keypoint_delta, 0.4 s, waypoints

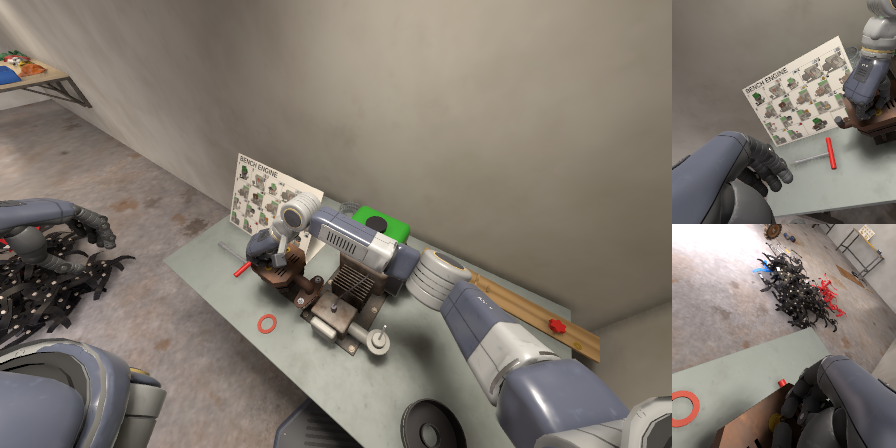R -185 534 337, 0 100 0, -99 0 10, 0, tips 18 35 106, 19 57 107, 6 43 72, -10 40 63, -21 39 57. L -410 309 218, 1 100 0, -25 0 -97, 35, tips 15 -22 124, 21 -72 126, 4 -72 125, -13 -73 121, -28 -74 110. Base. Head 5 47. Camera 722, 0 73 68, 100 0 0

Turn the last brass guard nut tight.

R502500499494500486507500512t500507497i501493498m500500495r500500496l500500497 L500500500500500499500500499t500500501i500500500m500500500r500500500l499501500 B500500500
